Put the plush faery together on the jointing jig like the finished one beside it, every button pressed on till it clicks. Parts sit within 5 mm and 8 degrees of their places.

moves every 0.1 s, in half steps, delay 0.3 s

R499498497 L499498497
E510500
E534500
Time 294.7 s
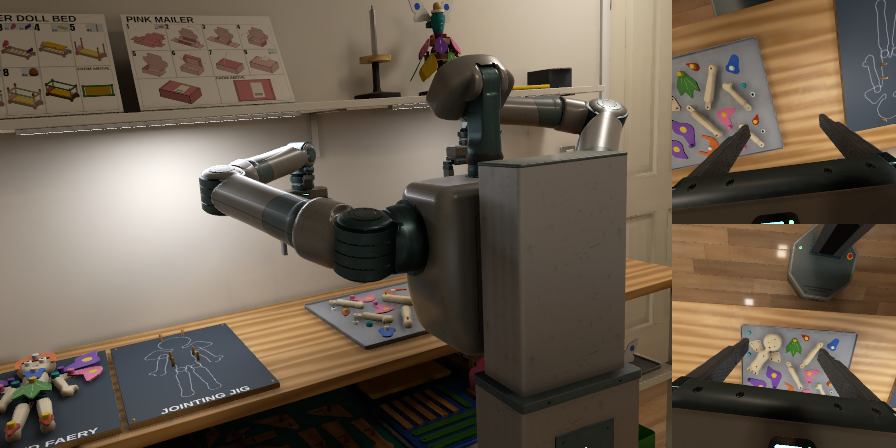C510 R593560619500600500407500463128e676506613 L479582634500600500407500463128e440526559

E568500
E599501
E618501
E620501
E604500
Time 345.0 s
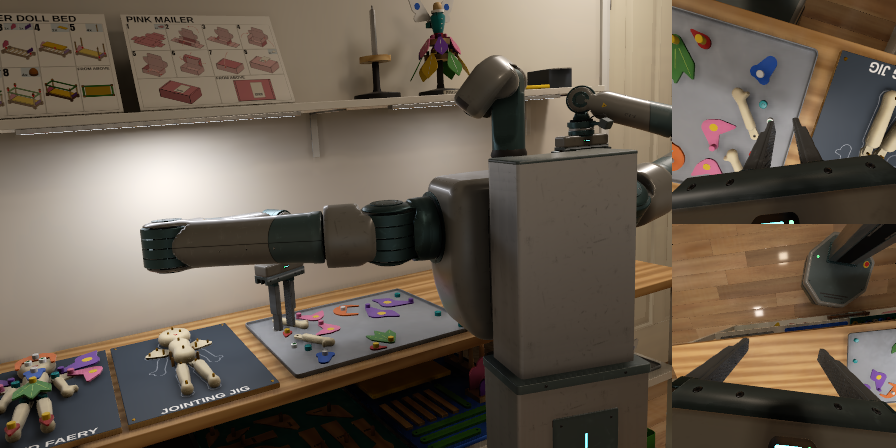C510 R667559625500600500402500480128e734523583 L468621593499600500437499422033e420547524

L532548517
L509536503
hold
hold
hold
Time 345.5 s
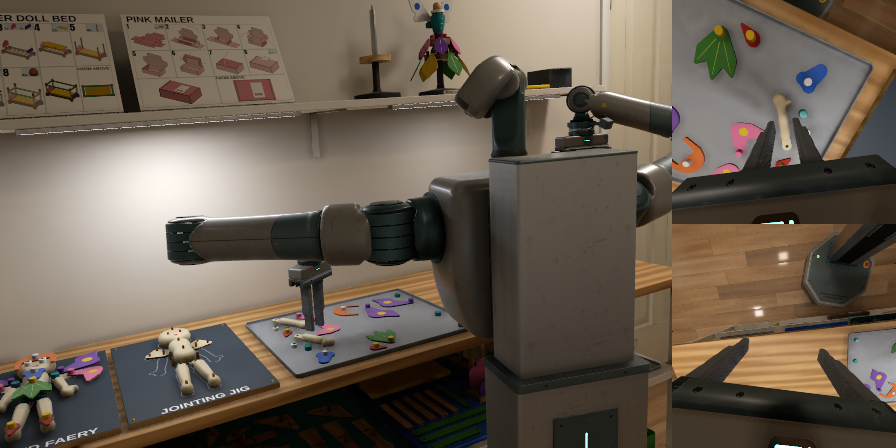C510 R667559625500600500402500480128e734523583 L481628601500600499444499417033e424550540

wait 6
L499500498
hold
hold
hold
L503512498
L505526497
L503538498
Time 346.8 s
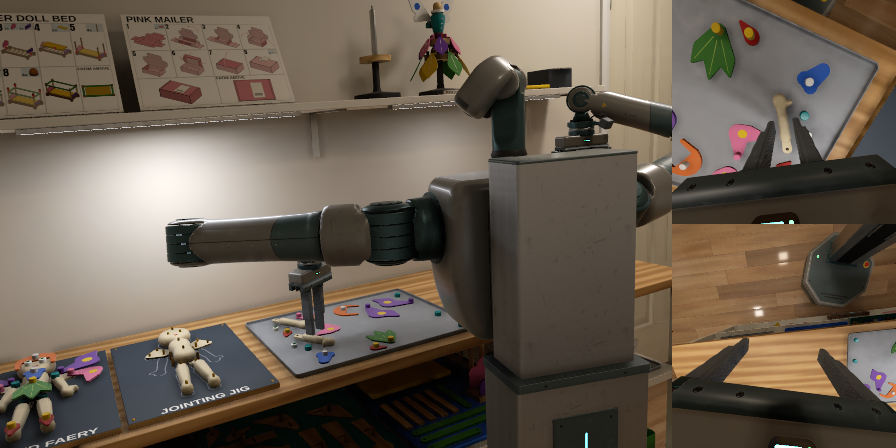C510 R667559625500600500402500480128e734523583 L481630601500600500444500417033e424551539

L502538499e505510511
L502528499501500502500
hold
hold
L499500498500500500483
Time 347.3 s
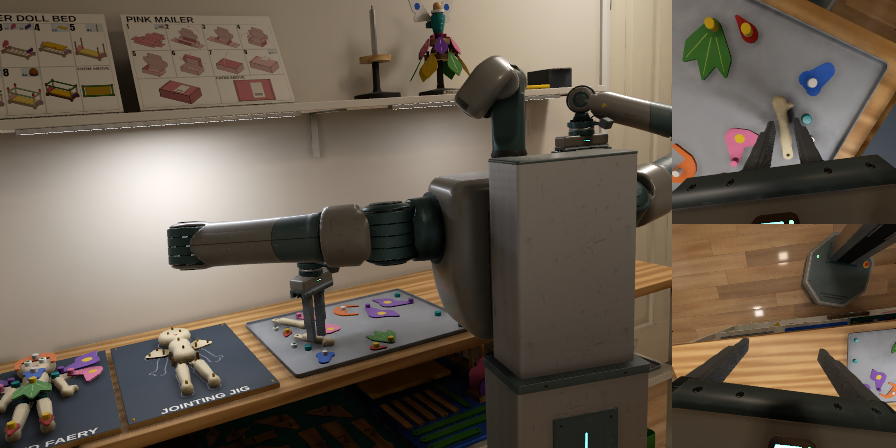C510 R667559625500600500402500480128e734523583 L482635601500600500444500417033e424553540

hold
hold
hold
hold
hold
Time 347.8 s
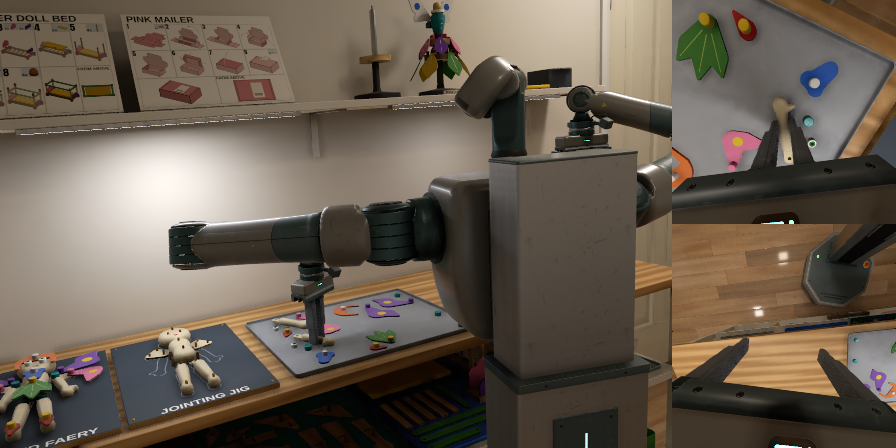C510 R667559625500600500402500480128e734523583 L482637601500600500444500417019e424553541

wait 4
L501480497
L501456497
L495422496
L481402493500502500500
L440414481500514500500
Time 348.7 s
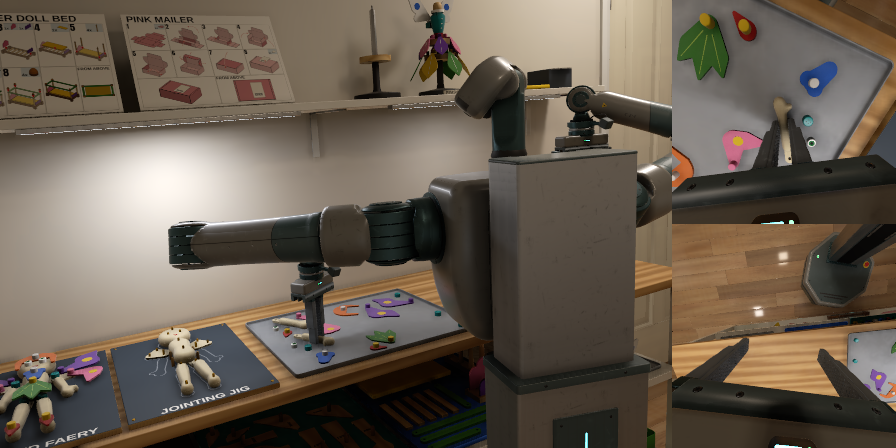C510 R667559625500600500402500480128e734523583 L482636601500600500444500417016e424553541

L399444470500528500500
L369474459500538500500
L358490456500542500500
L354496454498544501500
L354498454498544501500
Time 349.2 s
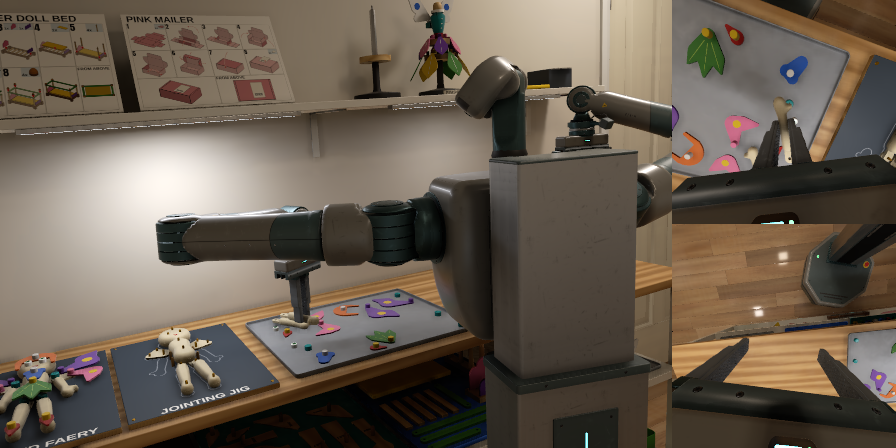C510 R667559625500600500402500480128e734523583 L471620598500600500436500423016e421548532

L352498455499544503500
L352498455501544502500
L352498455501544502500
L354498454501544502500
L360498457499542503500
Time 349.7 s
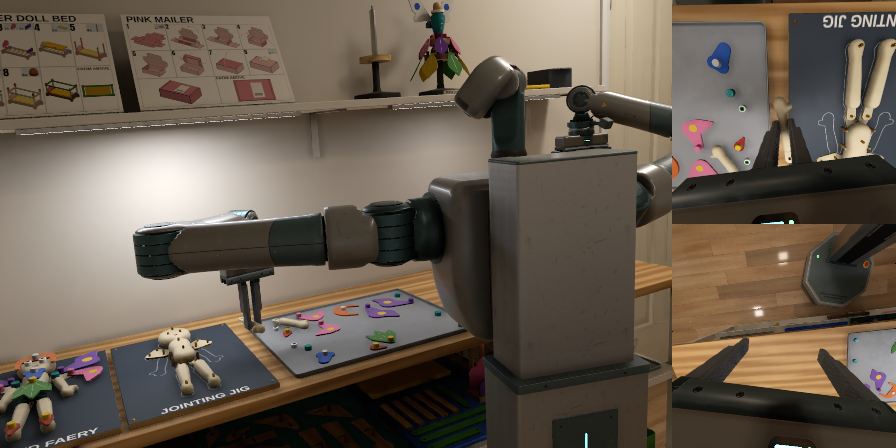C510 R667559625500600500402500480128e734523583 L436620589501600500414500450016e419548505

L372500461499538503500
L402510470499528503500
L435518480499518503500
L466516488501510502500
hold
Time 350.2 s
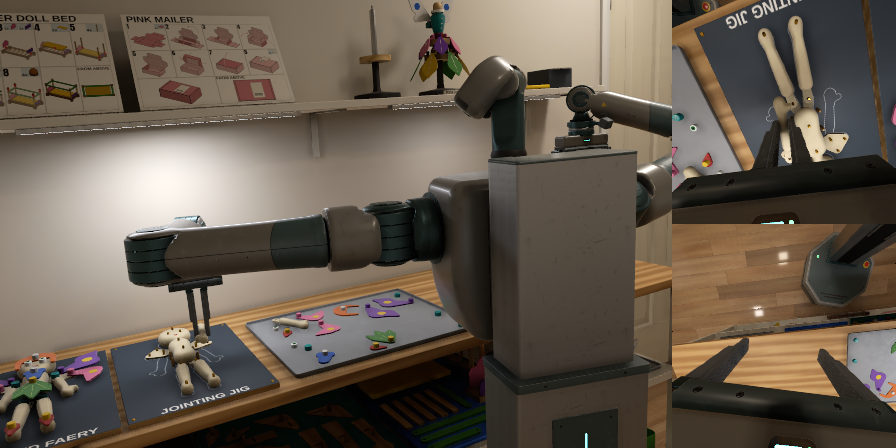C510 R667559625500600500402500480128e734523583 L409620581501600500403501474016e419548497

L496502498
L502498499499500503500
L502498499
hold
hold
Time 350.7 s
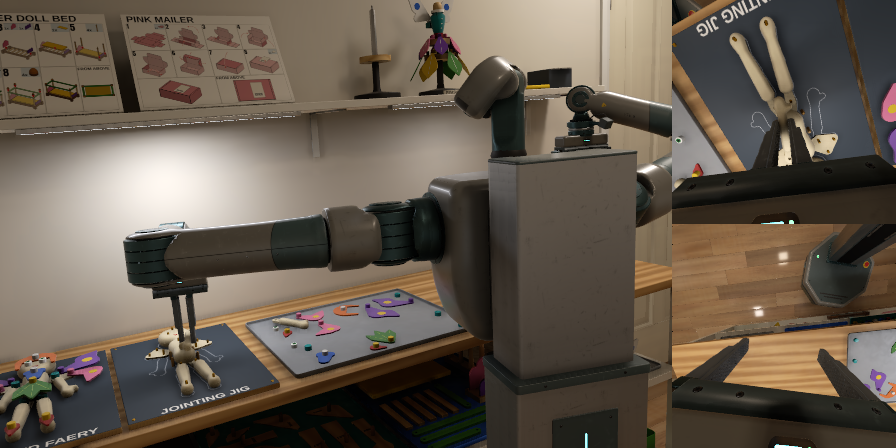C510 R667559625500600500402500480128e734523583 L403623579500600500402500480016e419548495

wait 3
L482498495
L460498490
L445498485502500499500
L443498485
L443500485
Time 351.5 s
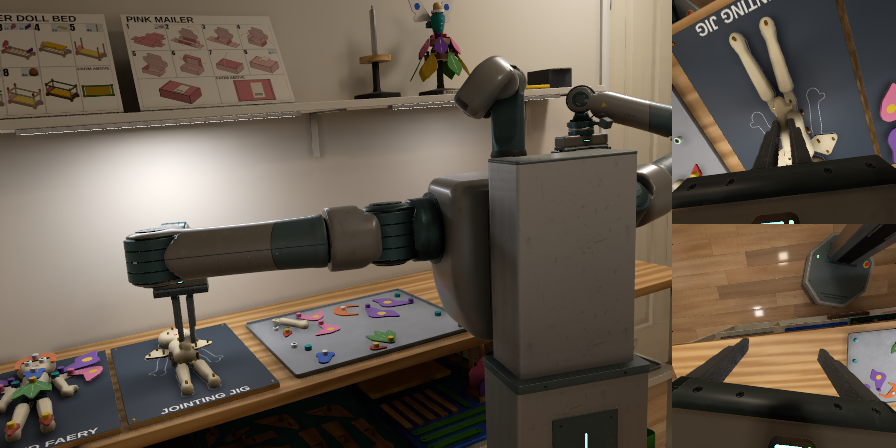C510 R667559625500600500402500480128e734523583 L402623579499600500402499480016e419548496

L444502486
L455504489
L468508492
L482518495
L493530497
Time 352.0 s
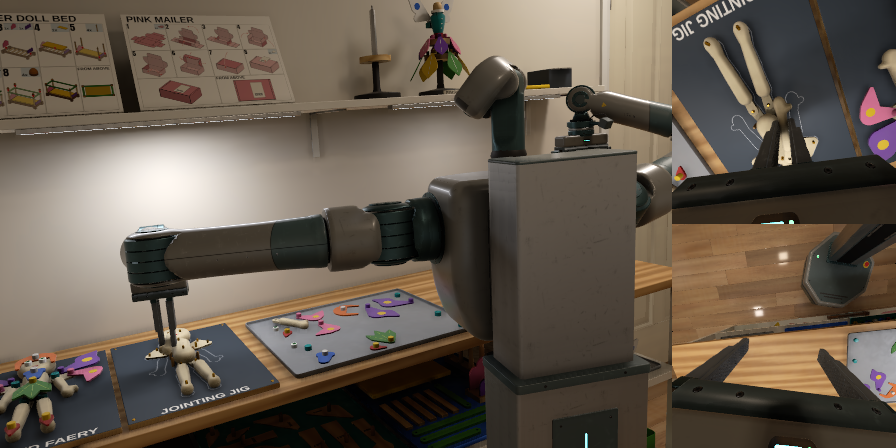C510 R667559625500600500402500480128e734523583 L390623576500600500402501480016e419548496

L499534498
L502532499
L502524499
L501518497
L502514499
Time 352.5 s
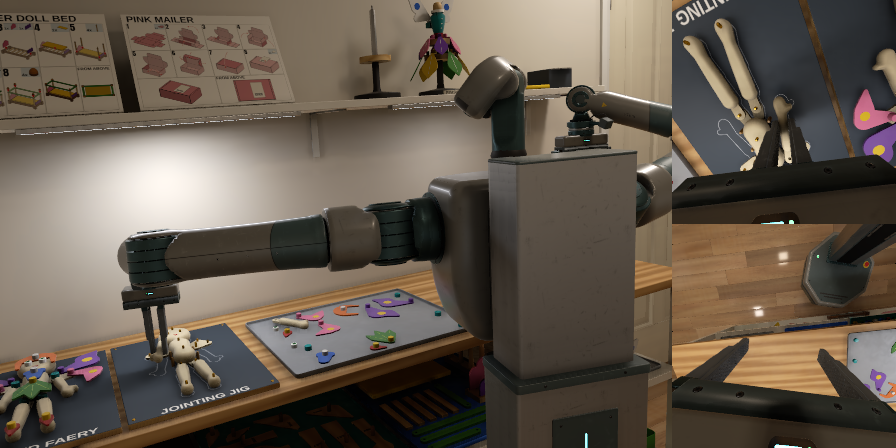C510 R667559625500600500402500480128e734523583 L385629575500600500402500480016e419549498

L502514499
L502514499
L502512499
hold
L501502497
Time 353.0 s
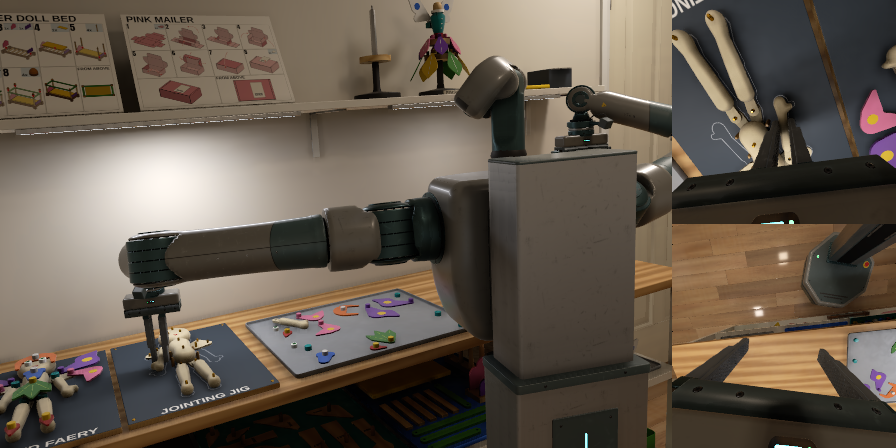C510 R667559625500600500402500480128e734523583 L385633575500600500402500480016e419550498

hold
hold
L502498499500500500511
hold
hold
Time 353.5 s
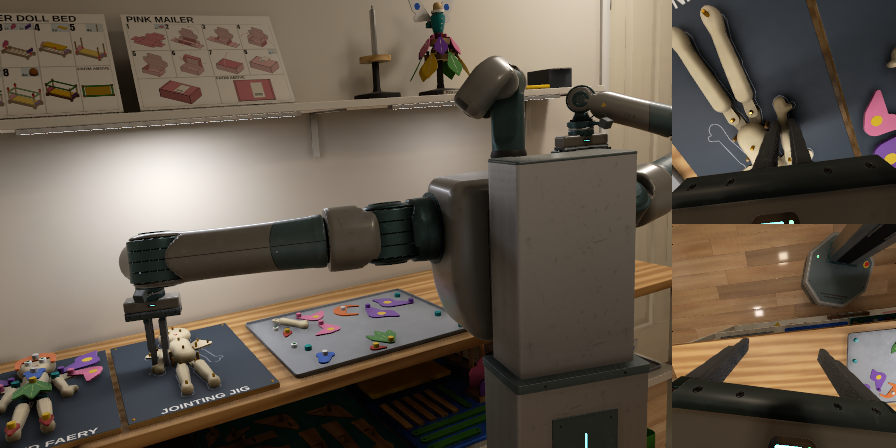C510 R667559625500600500402500480128e734523583 L385635575500600500402500480016e419550499

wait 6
L504496500
hold
hold
L503482498
L504466500
L510440505
L520422513500498500500
